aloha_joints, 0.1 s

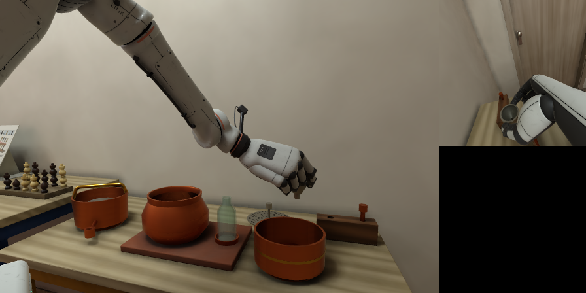R joints -16 30 103 104 -47 12, 807 61 183, 72 15 -68, 21 -98 1, 30, tips 21 31 177, 22 102 178, 9 63 90, -14 60 80, -31 59 73. Torso joints 413. Camera 204 -403 371, 58 80 -12, 81 -59 -2
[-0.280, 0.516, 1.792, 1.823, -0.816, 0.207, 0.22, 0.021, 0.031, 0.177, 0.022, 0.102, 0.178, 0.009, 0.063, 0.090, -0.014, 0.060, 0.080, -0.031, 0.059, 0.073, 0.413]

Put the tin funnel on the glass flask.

[-0.331, 0.404, 1.924, 1.836, -0.833, 0.228, 0.11, 0.022, 0.047, 0.173, 0.024, 0.088, 0.175, 0.009, 0.064, 0.089, -0.014, 0.062, 0.079, -0.030, 0.059, 0.073, 0.413]
